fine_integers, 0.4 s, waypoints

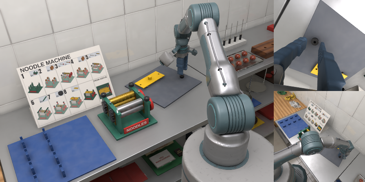R 574 -410 55, 0 0 -100, -26 96 0, 37. Base. Camera -325 705 928, 62 -54 -57, -68 -73 -5
57450,-41025,5488,4160,-31118,-24,3684,0,0,0

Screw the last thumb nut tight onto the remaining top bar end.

57432,-41382,1998,4156,-31182,0,3683,3,7,3
